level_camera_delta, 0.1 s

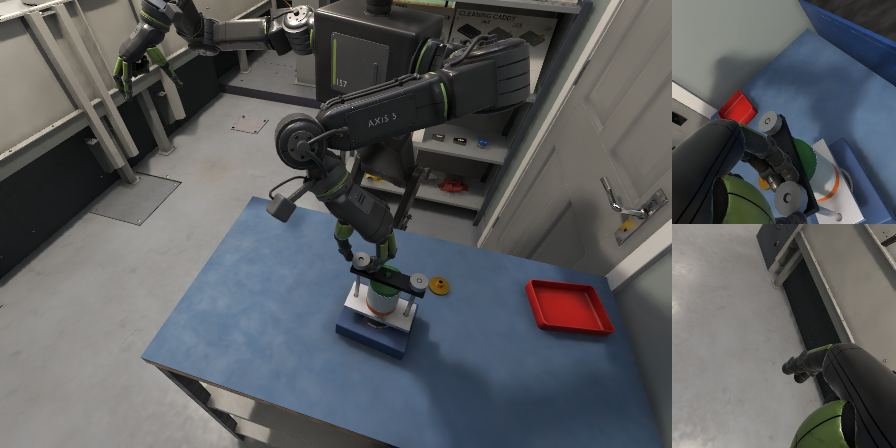R -437 368 774, 1 100 0, -84 1 -54, 96, tips 15 -12 123, 24 105 124, 6 106 125, -10 40 66, -21 39 60. L 52 437 321, 1 100 0, -94 1 35, 23, tips 15 -27 124, 24 -65 125, 6 -66 125, -10 -42 58, -22 -41 52. Base. Camera 639, 2 74 67, 100 -2 0

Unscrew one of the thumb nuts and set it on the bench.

R500500500t500500500i499500500r500500500l500499501 L500500500500500500484t503486496i499507498m500506498r500500498l500500500 B500500500
